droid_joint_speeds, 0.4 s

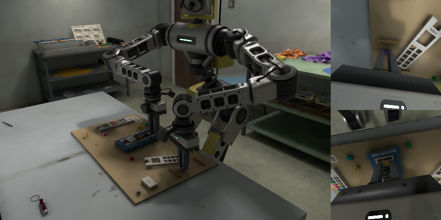R joints 73 8 -96 102 -109 85 93, 325 45 763, 0 0 -100, -4 100 0, 20. L joints 61 65 -81 107 -107 78 33, 394 306 747, 0 0 -100, -19 -98 0, 13. Torso joints 338. Base. Camera 895 872 1250, -56 -74 -38, -79 61 -2

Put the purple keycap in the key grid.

[0.10, 0.08, 0.11, 0.05, 0.12, 0.08, -0.05, 0.82, 0.25, 0.02, 0.02, 0.21, 0.15, 0.24, 0.17, 0.91, -0.002, 0.000, 0.000, 0.000]
